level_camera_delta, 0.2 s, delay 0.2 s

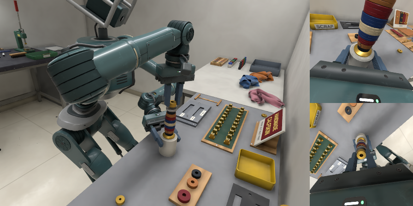R 69 267 539, 0 100 0, -91 -1 -40, 26. L 72 422 534, 44 30 -85, -89 -1 -46, 61. Base. Camera 478, 2 46 89, 100 -5 0

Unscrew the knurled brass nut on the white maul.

R500500500500403500474 L500500500500500500490 B500500500
